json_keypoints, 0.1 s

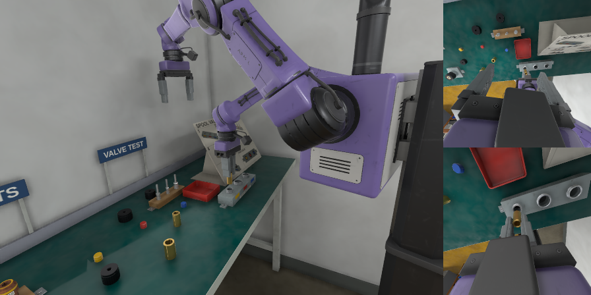R 410 137 114, 0 0 -100, 19 -98 0, 19. L 566 221 382, 0 0 -100, 0 -100 0, 94. Base. Camera -121 651 419, 71 -65 -27, -68 -73 -5
{"right": {"points": [409.9, 137.3, 234.3, 406.0, 156.2, 114.2, 413.4, 117.8, 114.3]}, "left": {"points": [566.2, 221.1, 501.7, 566.4, 164.0, 381.8, 566.3, 278.0, 381.7]}, "base": [0.0, 0.0, 0.000]}

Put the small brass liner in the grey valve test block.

{"right": {"points": [409.7, 137.5, 220.8, 407.1, 152.1, 100.8, 412.5, 123.8, 100.7]}, "left": {"points": [566.4, 219.8, 501.7, 566.6, 162.8, 381.7, 566.5, 276.8, 381.7]}}
